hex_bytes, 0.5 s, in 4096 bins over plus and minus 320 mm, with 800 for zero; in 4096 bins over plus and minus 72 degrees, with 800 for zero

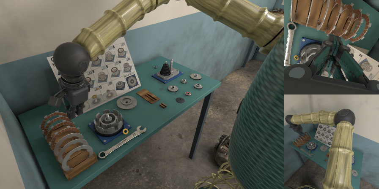R -239 417 448, -25 96 16, -69 -29 66, 0. Base. Camera 597, 0 60 80, 100 1 0

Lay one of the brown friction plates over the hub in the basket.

94484E8B99CA79E881D24800800800
